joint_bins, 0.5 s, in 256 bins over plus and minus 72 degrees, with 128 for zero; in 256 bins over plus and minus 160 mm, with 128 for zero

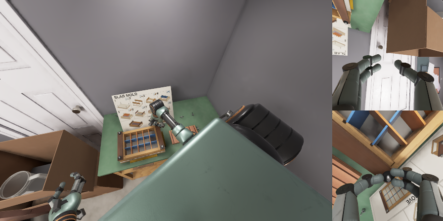R joints 9 5 85 7 -91 -20, 480 -259 931, 5 4 -100, 94 34 6, 13, tips 0 -16 129, 12 13 130, -12 14 130. L joints -45 2 141 -2 -31 -85, 394 242 1141, 91 0 -42, -1 100 -2, 28, tips 0 23 145, 12 -22 146, -12 -22 146. Torso joints 934. Base. Camera 109 -47 1687, 46 -38 -80, -63 -77 0

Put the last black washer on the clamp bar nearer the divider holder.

128 129 134 129 122 129 48 128 122 129 128 135 129 128 134 129 128 128 128 128 128 128 56 128 128 128 128 128 128 128 128 128 128 128 128 128
